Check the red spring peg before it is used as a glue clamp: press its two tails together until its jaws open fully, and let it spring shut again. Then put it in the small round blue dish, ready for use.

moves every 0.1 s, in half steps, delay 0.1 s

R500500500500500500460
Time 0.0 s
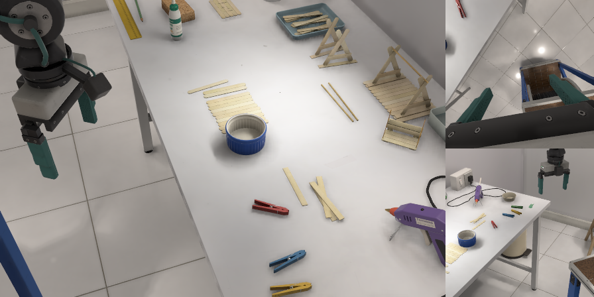C545 R443637393500600500471500404110

R507504504500500500460
R518512509500500500460
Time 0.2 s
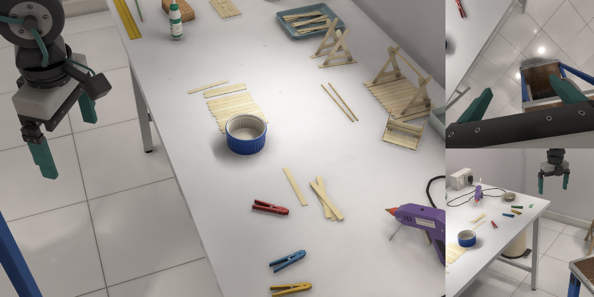C545 R443637393500600500471500404110

R538526518
R560540529
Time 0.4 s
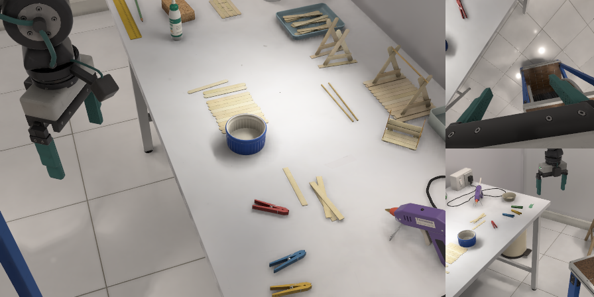C545 R445639394500600500471500404110

R574550536500502500460
R579552536500502500465
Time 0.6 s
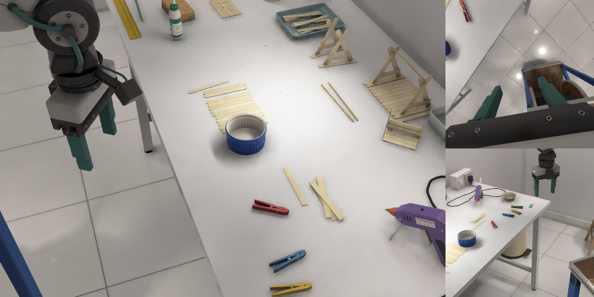C545 R454644398500600500470500404056

R579552536
R578552538
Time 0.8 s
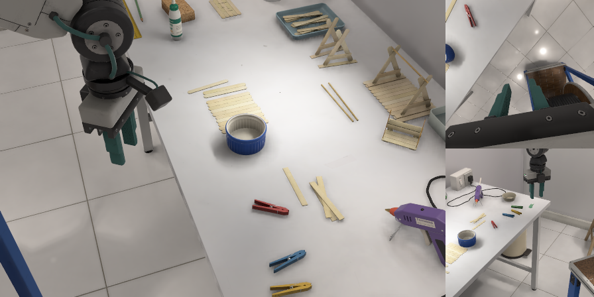C545 R462650402499600500470499405035

R578550538
R578550538
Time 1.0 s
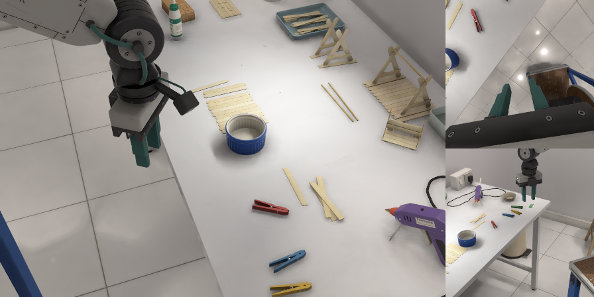C545 R471656406499600500470499405035

R576552537501502498500
R576552537
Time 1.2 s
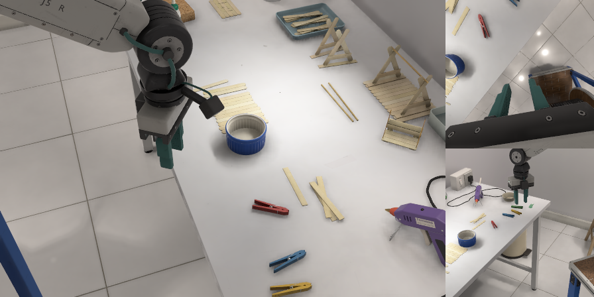C545 R477660409499600500470499405035

R576552537
R576554537
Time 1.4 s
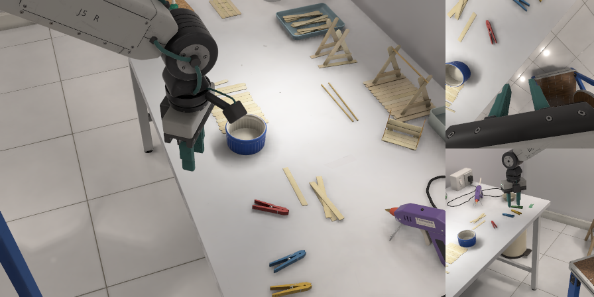C545 R486666413499600500469500405035

R574556536
R573558535
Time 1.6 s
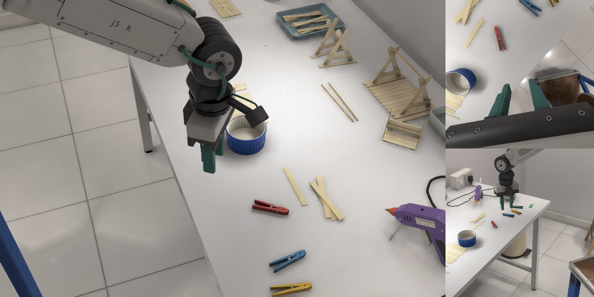C545 R496673418499600500469500405035

R571562534501502498500
R566566531
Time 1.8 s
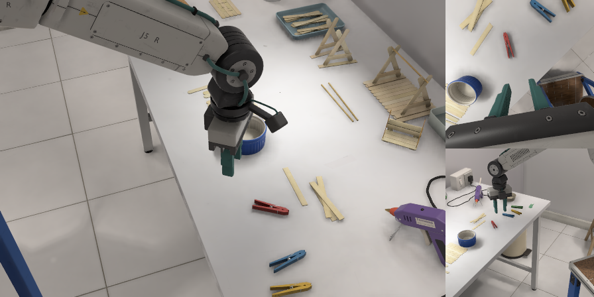C545 R502678421499600500469500405035

R555568524
R542566519
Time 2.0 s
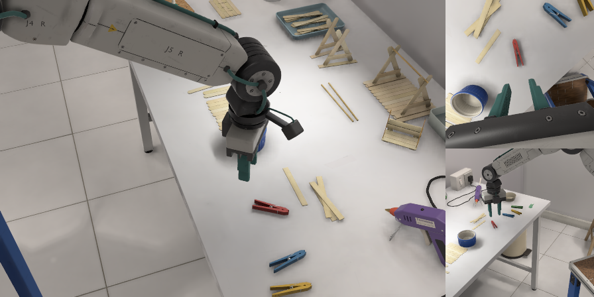C545 R510686425499600500468500405035

R525554513
R510538506
